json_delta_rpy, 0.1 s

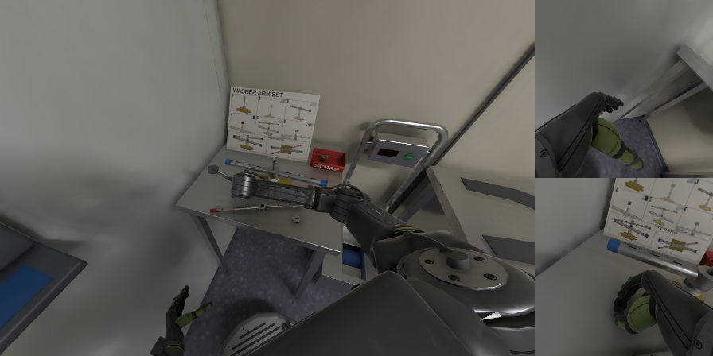R 568 -111 870, 27 31 -91, 75 -67 -1, 30, tips 15 25 124, 24 70 125, 6 69 125, -10 40 66, -22 39 60. L 321 131 685, 51 -76 -41, -75 -62 23, 96, tips 15 12 123, 21 -106 124, 4 -106 125, -13 -107 122, -28 -104 102. Base. Head -24 45. Camera 95 -34 1415, 64 -29 -71, -41 -91 0

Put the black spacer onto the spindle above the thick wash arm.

{"right": {"position": {"x": 0.1, "y": 0.2, "z": -0.4}, "grip": 0.24, "thumb": {"thumb_x": 0.0, "thumb_y": 0.9, "thumb_z": 0.0}, "index": {"index_x": 0.0, "index_y": -1.8, "index_z": 0.0}, "middle": {"middle_x": 0.0, "middle_y": -1.4, "middle_z": -0.3}}}
